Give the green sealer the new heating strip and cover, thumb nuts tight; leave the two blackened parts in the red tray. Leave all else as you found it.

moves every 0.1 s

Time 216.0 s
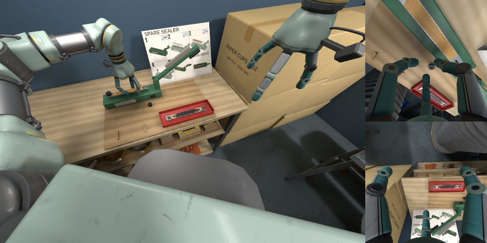C556 R555553319500600500402500520142t500418647i571541647m429541647e611517282 L433604367500600500477500597038t500527647i523487647m477487647e386540314

L533501496500432500500
L532504496500432500500
L530513496500435500500
L527524496500441500500
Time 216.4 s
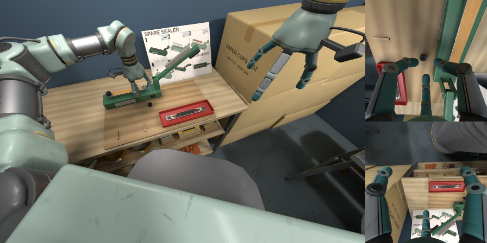C556 R555553319500600500402500520142t500418647i571541647m429541647e611517282 L444606366500600500414500551038t500527647i523487647m477487647e391545319

L518532497500460500500
L509533498
L502523499
L500513499
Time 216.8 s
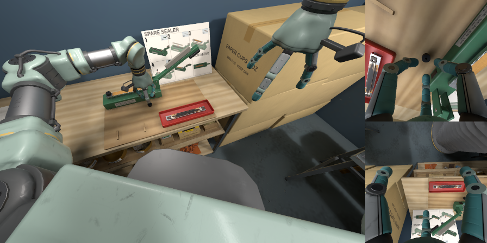C556 R555554319500600500402500520142t500418647i571541647m429541647e611517282 L448617365500600499402500518038t500527647i523487647m477487647e394553320

hold
hold
hold
hold
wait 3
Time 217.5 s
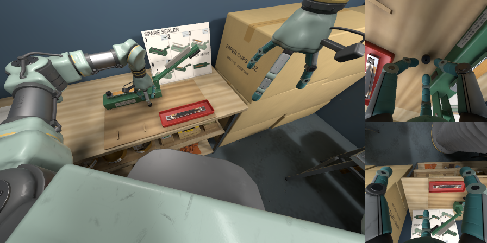C556 R555553319500600500402500520142t500418647i571541647m429541647e611517282 L448619366500600500402500518038t500527647i523487647m477487647e394553321

hold
L500499499
hold
L500500499
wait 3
L500508498
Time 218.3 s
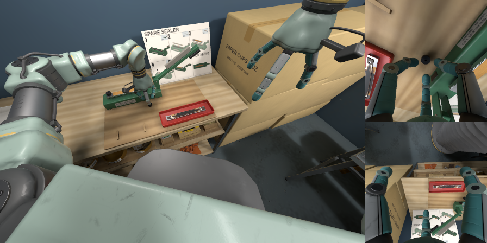C556 R555553319500600500402500520142t500418647i571541647m429541647e611517282 L448619366500600500402500518038t500527647i523487647m477487647e394554321

L500518498
L500525498
L501523499
L501516499
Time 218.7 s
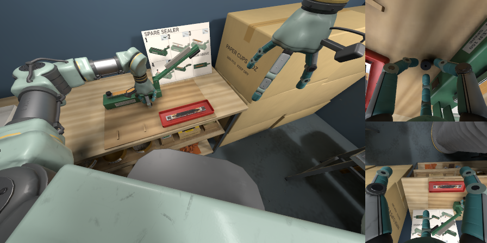C556 R555553319500600500402500520142t500418647i571541647m429541647e611517282 L448626365500600499402500518038t500527647i523487647m477487647e394558320

L501508499
L500502499501499500500
hold
L500499498
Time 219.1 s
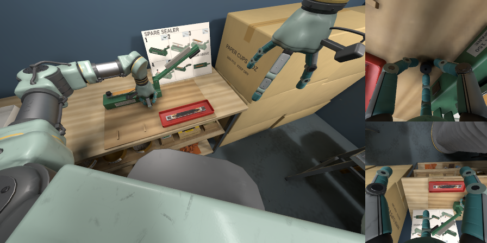C556 R555553319500600500402500520142t500418647i571541647m429541647e611517282 L448629366500600500402500517038t500527647i523487647m477487647e395559320

hold
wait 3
L500499499500501500500t500495500i495503500m505503500
hold
Lt500495500i495503500m505503500
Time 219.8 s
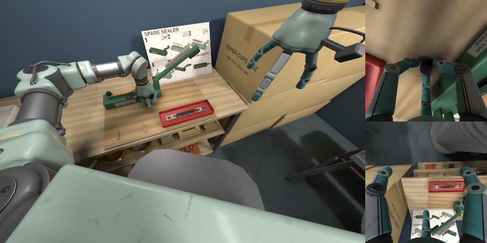C556 R555553319500600500402500520142t500418647i571541647m429541647e611517282 L448629366500600500402500518031t500524647i520488647m480488647e394559320

Lt500495500i495503500m505503500
Lt500495500i495503500m505503500
Lt500495500i495503500m505503500
Lt500499500i497501499m503501499
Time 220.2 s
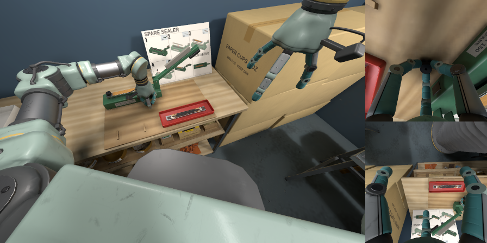C556 R555553319500600500402500520142t500418647i571541647m429541647e611517282 L448629366500600500402500518022t500519647i517491648m483491648e394559320

Lt500494497i491505495m509505495
Lt500489494i485508491m515508491
L501497499t500486493i482510490m517510490
L501490499
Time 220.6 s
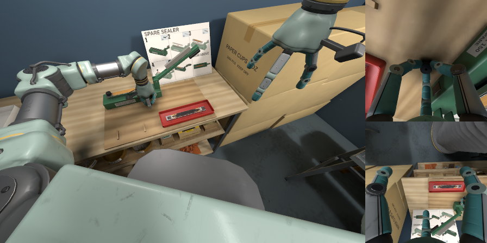C556 R555554319500600500402500520142t500418647i571541647m429541647e611517282 L448629366500600500402500518020t500518646i515491647m484491647e395559320

L501482499t500488494
L500474498
L500469498500496500500
L500466498500480500500
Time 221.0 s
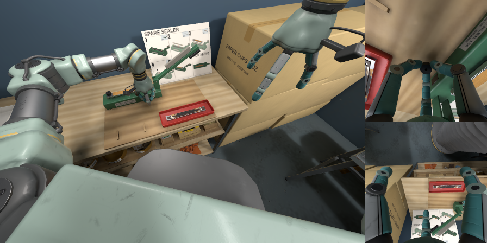C556 R555553319500600500402500520142t500418647i571541647m429541647e611517282 L448620365500600500401500515019t500518646i515491647m484492647e394555320

L500463500500460500500
L499462503500445500500e502485502
L497463506500438500500e504486504
L495467514500435500500e507490506
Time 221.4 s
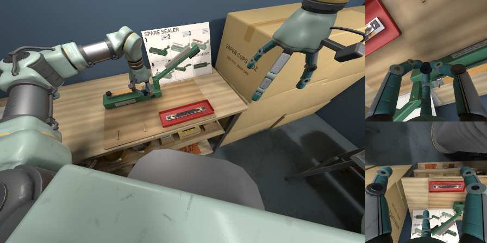C556 R555553319500600500402500520142t500418647i571541647m429541647e611517282 L448608367500600500412500453019t500518646i515491647m484492647e394550320

L492474523500435500500
L488483535500436500500
L485491542500440500500
L485496539500451500500
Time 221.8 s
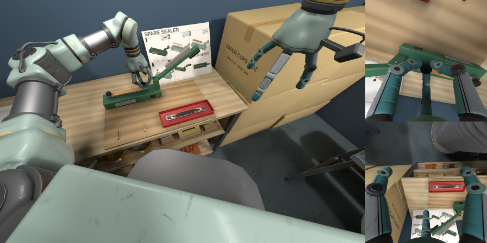C556 R555554319500600500402500520142t500418647i571541647m429541647e611517282 L443603380500600500469500405019t500518646i515491647m484492647e398549323

Re499500501 L488498531500464500500e523509512
L493498517500479500500e516509508
Le510507505
L500498500
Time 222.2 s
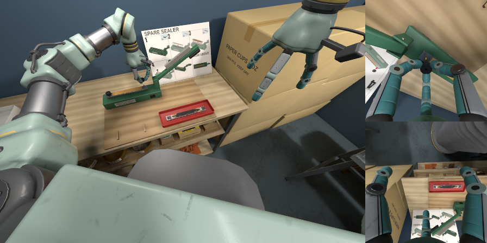C556 R555553319500600500402500520142t500418647i571541647m429541647e611517282 L441602386500600499494499400019t500518646i515491647m484492647e403551326

L500498499501500501500
hold
hold
hold
hold
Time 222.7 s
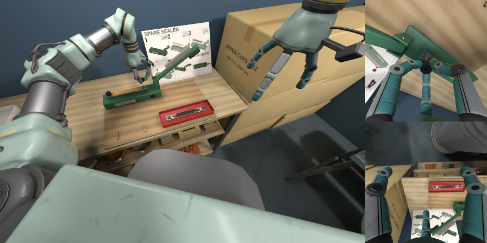C556 R555553319500600500402500520142t500418647i571541647m429541647e611517282 L441602386500600500493500400019t500518646i515491647m484492647e404551326

hold
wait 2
L501507498500494500500m517508490e507521502
L501516498500489500500e510538501
L501521497500488500500e510541500
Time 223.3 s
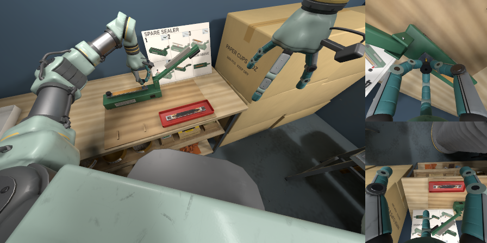C556 R555554319500600500402500520142t500418647i571541647m429541647e611517282 L441606386500600500501500400019t500518646i516492647m485491646e404557326

L500518498500491500500e509530500
L500513498500494500500e507519500
L500511498500496500500e507516500
L501507498
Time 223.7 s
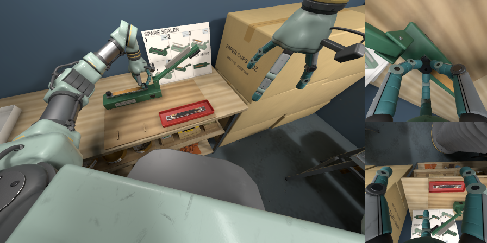C556 R555554319500600500402500520142t500418647i571541647m429541647e611517282 L441611386500600500509500400019t500518646i516492647m485491646e406566325

hold
Lm516510492
L500501499
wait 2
L500501499500523500500
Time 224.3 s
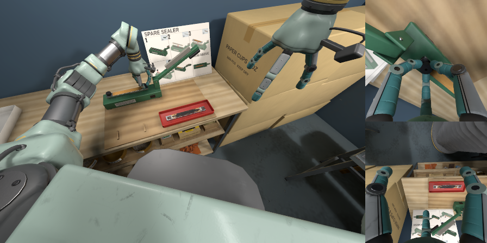C556 R555554319500600500402500520142t500418647i571541647m429541647e611517282 L441612386500600500508500400019t500518646i516492647m485491646e406567326

L500501499500547500500
L500501499500565500500e496485500
L500501498500570500500
L500500498500571500500
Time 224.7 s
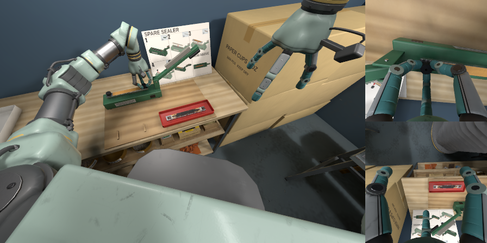C556 R555554319500600500402500520142t500418647i571541647m429541647e611517283 L441612386500600500439500421019t500518646i515491647m484492647e405563326

L500501498500571500500
L500501499500571500500m518508491
L500501499500571500500
L500501499500571500500
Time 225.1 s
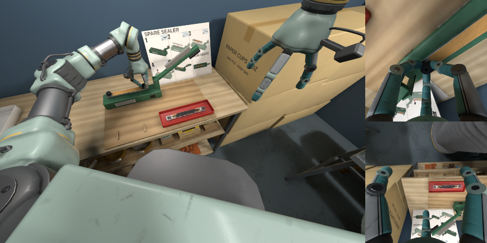C556 R555554319500600500402500520142t500418647i571541647m429541647e611517283 L441612386500600500400500493019t500518646i515491647m484492647e404558326

L500501499500571500500
L500501499500571500500
L500501498500571500500
L500501499500571500500
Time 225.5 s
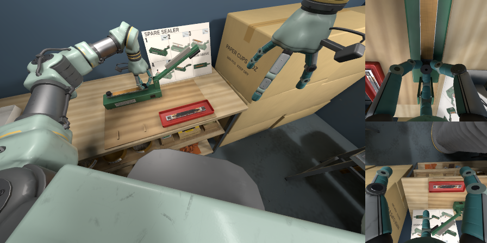C556 R555554319500600500402500520142t500418647i571541647m429541647e611517283 L441612386500600500429500571019t500518646i515491647m484492647e403554326

L500501499500571500500
L500501499500571500500
L500501499500571500500
L500501499500571500500
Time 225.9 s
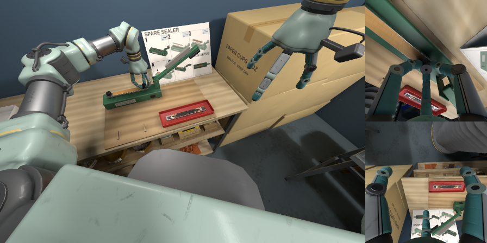C556 R555554319500600500402500520142t500418647i571541647m429541647e611517283 L441612386500600500506500600019t500518646i515491647m484492647e403551326

L500501499500571500500
L500501499500571500500
L500501498500571500500
L500501499500571500500i484511491m517508491
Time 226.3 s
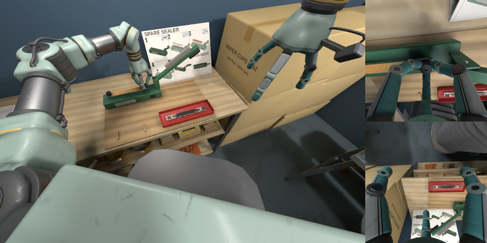C556 R555554319500600500402500520142t500418647i571541647m429541647e611517283 L441612386500600500579501561019t500518646i515491647m484492647e403547326

L500501499500571500500
L500501499500571500500
L500501498500571500500
L500501498500571500500
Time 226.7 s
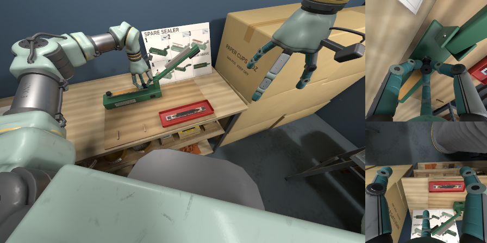C556 R555554319500600500402500520142t500418647i571541647m429541647e611517283 L441612386499600500598501481019t500518646i515492647m484492647e404545326

L500501498500571500500
L500501498500571500500
L500501498500571500500
L500501498499571500500
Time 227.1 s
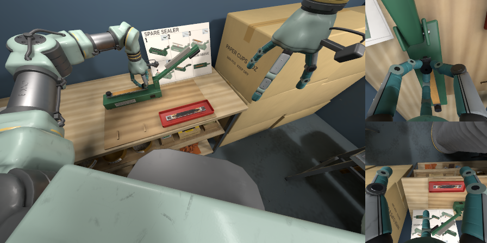C556 R555554319500600500402500520142t500418647i571541647m429541647e611517282 L441612386500600501551501414019t500518646i515492647m484492647e404542326

L500501498499567500500
L500501498499548500500
hold
hold
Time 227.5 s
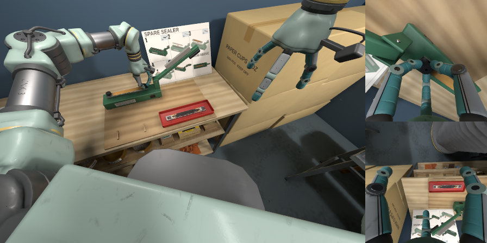C556 R555554319500600500402500520142t500418647i571541647m429541647e611517282 L441612386500600500501500400019t500518646i515492647m484492647e404541326

L500501498500502500500
hold
Lt500491496i488508493m513506493
L500500498t500497499i496503498m505502498
L500499498t500501500i501500500m499500500
Lt500502500i502499500m498499500
L500498498500496500500t500503500i502499500m498498500
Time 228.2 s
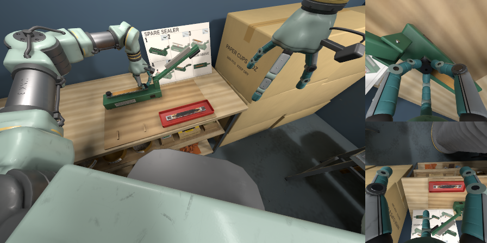C556 R555554319500600500402500520142t500418647i571541647m429541647e611517282 L441612386500600500501500400024t500520646i517491647m482491647e404541326

L500498498500476500500t500504500i503498500m497498500e502508502
L500498499500454500500t500505500i505497500m496497500
L500498499500437500500t500503500
L500498499500432500500i502498500
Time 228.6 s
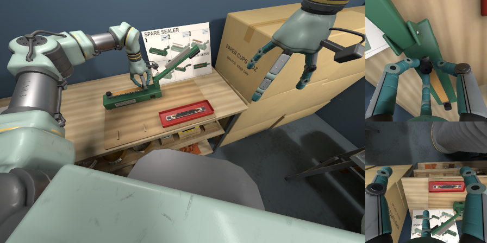C556 R555554319500600500402500520142t500418647i571541647m429541647e611517282 L441612386500600500552500415033t500525646i522488647m479488647e404543326

L500498498500430500500
L500499498500430500500
L500499498500430500500
L500498499501430500500
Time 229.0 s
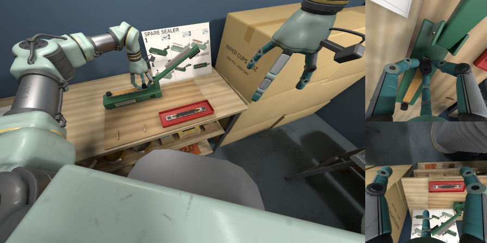C556 R555554319500600500402500520142t500418647i571541647m429541647e611517282 L441612386500600500598500483034t500525646i522487647m478487647e403545326

L500498499500430500500
L500498498500430500500
L500499498500430500500
L500498499500430501500
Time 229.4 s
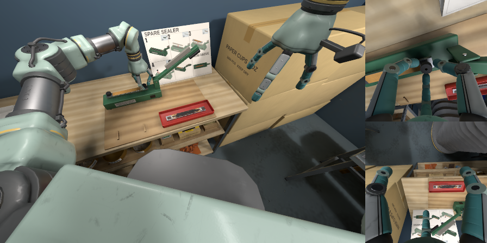C556 R555554319500600500402500520142t500418647i571541647m429541647e611517282 L441612386500600500578500562034t500525646i522487647m478487647e403547326

L501499499500430500500
L501499499500430500500
L501498498500429500500
L500499498500429500500
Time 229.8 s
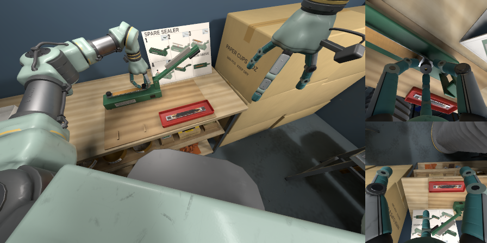C556 R555554319500600500402500520142t500418647i571541647m429541647e611517282 L441612386500600500504500600034t500525646i522487647m478487647e403550326

L500498498500430501500
L500499499500430500500
L501498499500430500500
L501499499500430500500
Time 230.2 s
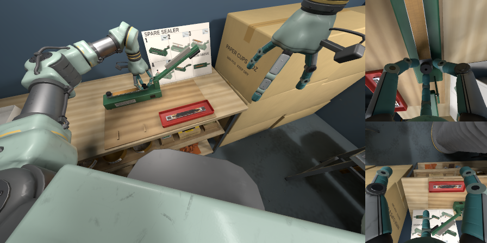C556 R555554319500600500402500520142t500418647i571541647m429541647e611517282 L441612386500600500428500569034t500525646i522487647m478487647e403553326

L500499498500430500500
L500499498500430500500
L500498498500430500500e506513503
L501498499500430500500
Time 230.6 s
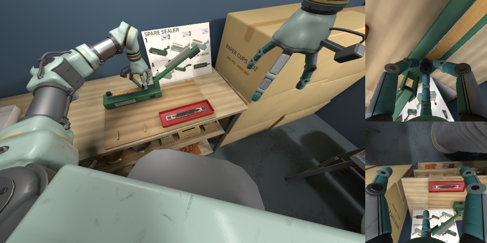C556 R555554319500600500402500520142t500418647i571541647m429541647e611517282 L441612386500600500400500492034t500525646i522487647m478487647e403556325

L501499499500430500500
L500498499500430500500
L500498498500430500500
L500498498500430500500
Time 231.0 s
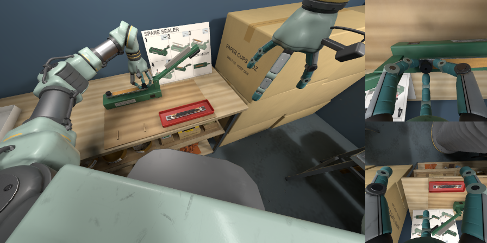C556 R555553319500600500402500520142t500418647i571541647m429541647e611517282 L441611386500600500440500420034t500525646i522487647m478487647e404560325

L500499498500433500500
L501499499500439500500
L501499499500456500500e510514502
L500498499500474500500
